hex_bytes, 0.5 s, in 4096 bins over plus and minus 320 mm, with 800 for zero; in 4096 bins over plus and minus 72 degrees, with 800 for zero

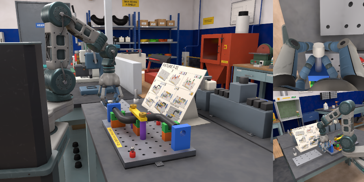R -135 311 1105, 1 100 -3, 89 -3 -45, 36, tips 0 -30 157, 31 0 157, 0 25 156, -24 0 156. Base. Camera 401, 0 22 98, 100 1 0

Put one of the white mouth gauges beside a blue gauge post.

7CB835805800800800DE68008077F98008007FA8008008007F9800801800800800
